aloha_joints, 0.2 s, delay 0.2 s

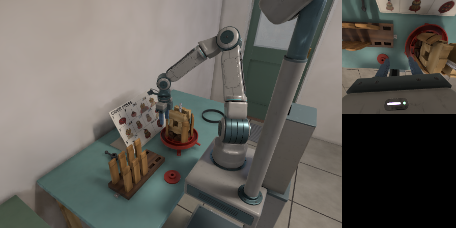R joints 63 33 68 125 -41 50 23, 447 -53 269, -1 0 -100, 13 -99 0, 53. Torso joints 597. Base. Camera -82 738 894, 45 -72 -53, -85 -53 1
[1.093, 0.576, 1.181, 2.177, -0.715, 0.871, 0.410, 0.48, 0.597, 0.000, 0.000, 0.000]

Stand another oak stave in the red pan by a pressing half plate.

[0.735, 0.678, 1.038, 2.036, -0.775, 0.886, 0.704, 0.48, 0.596, 0.000, 0.000, 0.000]
